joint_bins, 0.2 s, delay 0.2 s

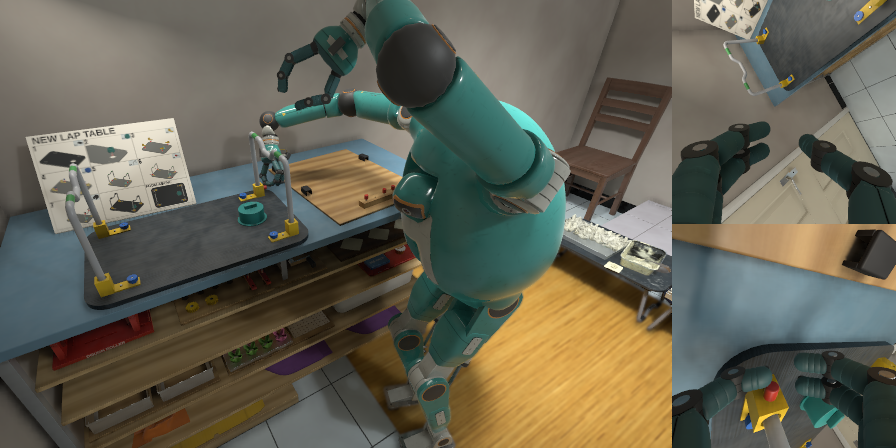R joints 52 82 -49 67 -55 78 44, 476 -458 888, 7 53 -85, -60 70 39, 18, tips 0 -19 129, 12 16 130, -12 17 131. L joints 135 44 -61 110 -97 106 -107, 416 -3 1304, 76 -1 -65, -61 34 -71, 27, tips 0 23 145, 12 -21 147, -12 -21 147. Torso joints 467. Base. Camera 476 726 1466, -16 -83 -54, -98 20 -1

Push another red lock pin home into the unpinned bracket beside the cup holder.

129 135 130 134 131 131 132 52 128 124 128 128 132 128 128 132 128 128 128 128 128 128 128 128 55 128 128 128 128 128 128 128 128 128 128 128 128 128
